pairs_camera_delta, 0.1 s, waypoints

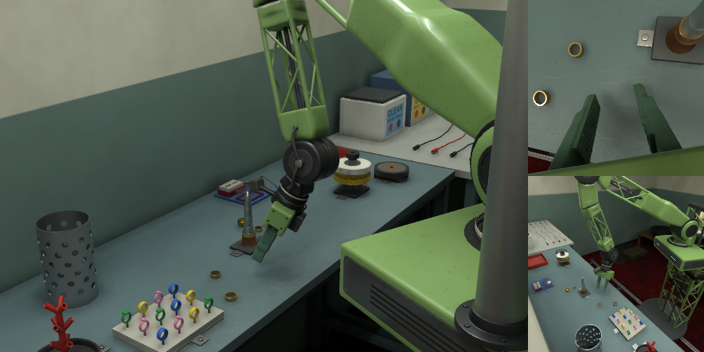R -8 165 1381, -42 81 40, 27 -31 91, 44. Camera 1483, -2 -93 -35

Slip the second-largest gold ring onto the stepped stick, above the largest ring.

position x=-18 y=+24 z=-49 rotation rx=-0.1 ry=-4.1 rz=-2.3
